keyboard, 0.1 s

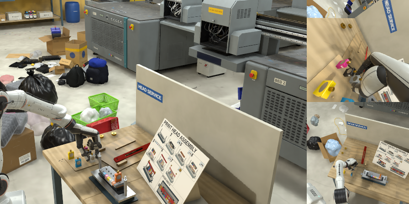R -294 1016 1666, 26 89 -36, 81 0 58, 12, tips 21 42 177, 22 89 178, 9 62 105, -14 57 94, -30 55 84. Base. Camera 1055, 1 39 92, 100 -3 0

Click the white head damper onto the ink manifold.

> x12 thumb 1 7 -4 index 2 -7 -4 little 0 1 0
